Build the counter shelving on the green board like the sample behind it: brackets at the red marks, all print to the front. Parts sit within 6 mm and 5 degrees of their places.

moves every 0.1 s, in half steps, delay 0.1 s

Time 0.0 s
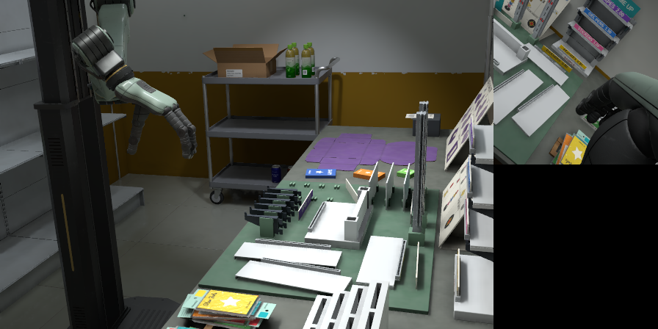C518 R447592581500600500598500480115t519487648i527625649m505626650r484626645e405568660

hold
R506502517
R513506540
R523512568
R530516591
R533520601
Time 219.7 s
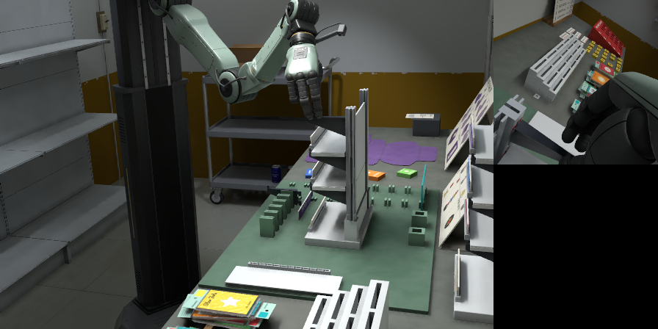C518 R536579624513599496473499404014t520539649i531572650m509573650r487548579e489578706

R482474529
R481514544
R478548560499500498500
R476566569499500496500
R475570571500502494500
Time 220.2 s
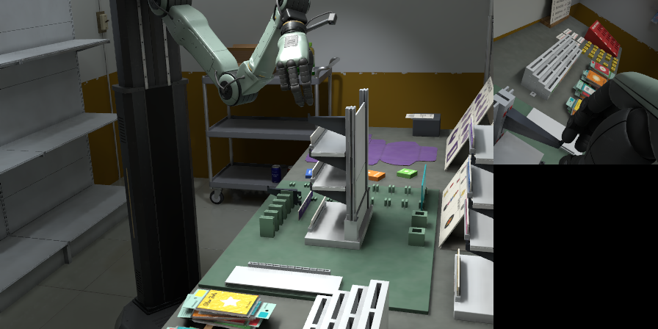C518 R530581636515599495473499404014t520540649i531572650m509573650r487548579e484590715

R473570572499502492500
R473572572499502490500
R473572572499500492500
R473572572499500492500
R474570574499502490500
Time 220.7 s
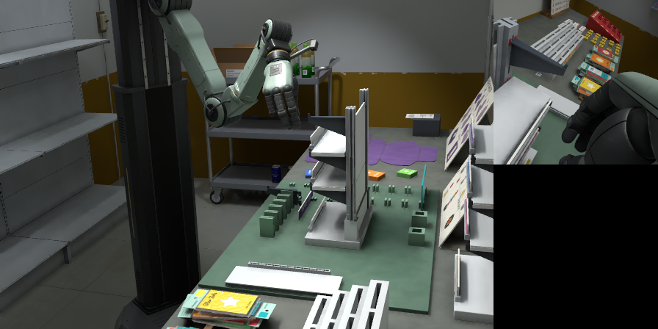C518 R524600656523597493472499404014t520540649i531572650m509573650r487548579e469608735

R474570574499502492500
R473572572499500492500
R473572572497500491500
R473570572497502491500
R473570570499502492500
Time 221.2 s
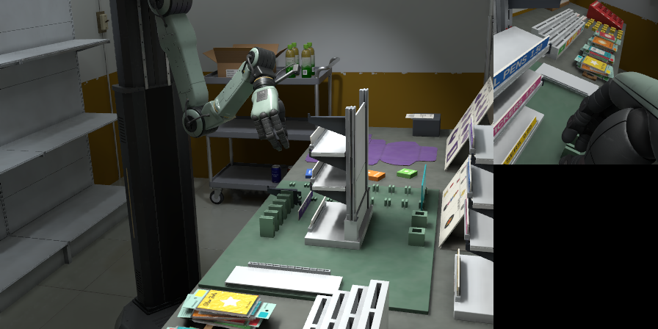C518 R517620677532594489470499404014t520539649i531572650m509573650r487548579e446619758

R476570567499500492500
R478570560499500492500
R482568546500500494500
R489564531499500496500
R494556519
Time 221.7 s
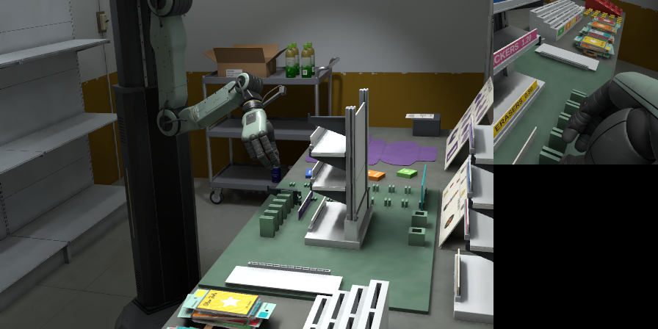C518 R511639693538592488470500405014t520539649i531572650m509573650r487548579e426619773

R497546509
R499536504502500499500
R499526503
R500512500
R499504498
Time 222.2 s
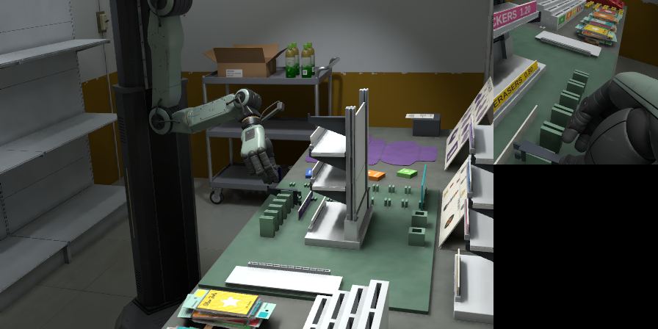C518 R511650695539591488470500405014t520539649i531572650m509573650r487548579e422619775

hold
R500500500
hold
R500508500
R500526500
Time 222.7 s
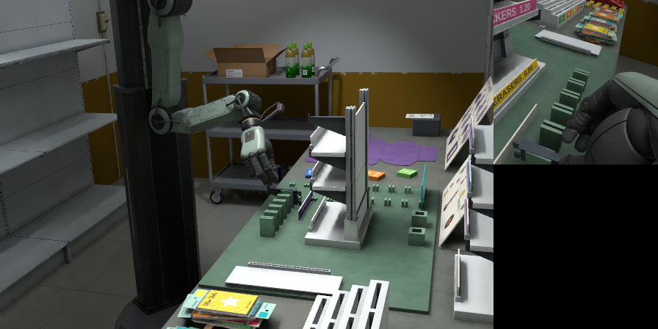C518 R511651694539592488470500405014t520539649i531572650m509573650r487548579e422619775

R500536500497500499500
R500536500
R500530500
R500522500
R500512500t500504500i500497500m499496500
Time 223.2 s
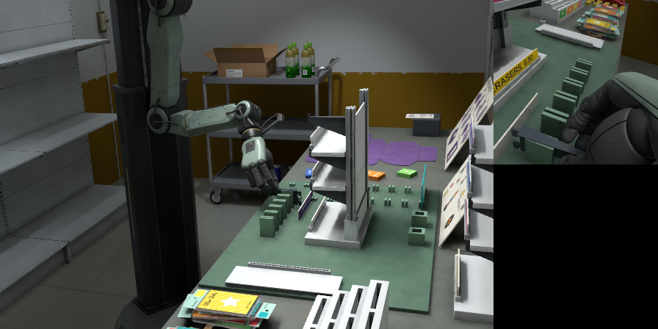C518 R511660694539591487470500405014t520540649i531572650m509573650r487548579e420619776

R498506501t500506500i500495500m499494500
hold
R500500500t500505500i500495500m500494500
Rt500505500i500495500m500495500
Rt500503500i500495500m500495500
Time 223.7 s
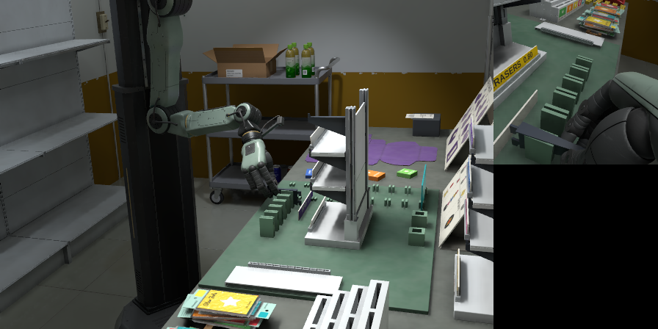C518 R511660694539591487470500405001t520546649i531566650m508565651r487548579e420619776

Rt500505498i499498499m500498498
Rt501511496i498496498m500496497r500500497
Rt501516494i498494497m500494496r500500496
R500496500i498493497
R500484500t501515494m499493496r500500497e502486499
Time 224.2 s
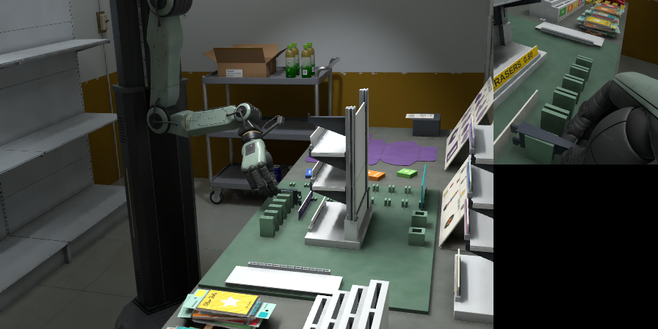C518 R511660694539591487470500405000t520548649i531565650m509565650r487548576e420619776

R500470500t501515495r500500497e502468499
R500456500m499493497r500500497e502458499
R500448500r500501497e502458499
R500450500r500501497e502460499
R500458500e500460500
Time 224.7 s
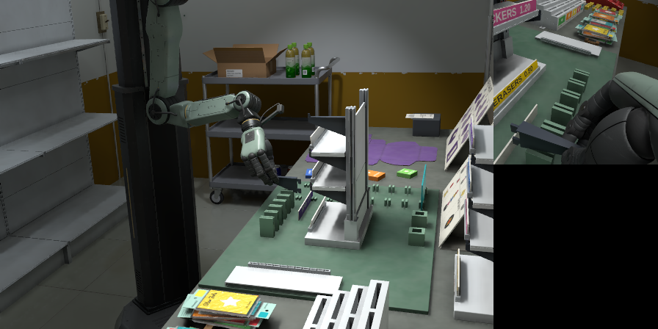C518 R511647694539591487470500405000t520548649i530565650m508565650r487549571e420608776

R500462500r500501497e500460500
R500462500e500460500
R500462500e500460500
R500464500r499502499e500460500
R500470500e500460500
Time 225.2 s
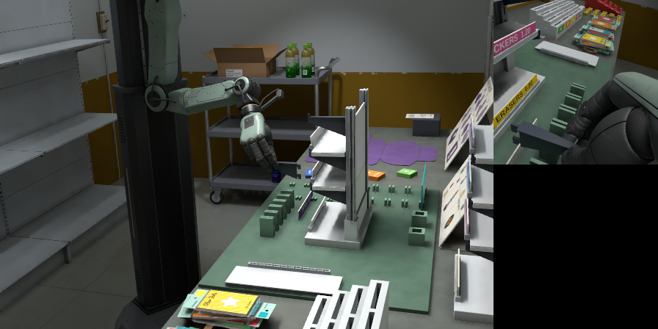C518 R511637694539591487470500405000t520548649i530565650m508565650r486551568e420597776

R500484500e498472501
hold
hold
hold
hold
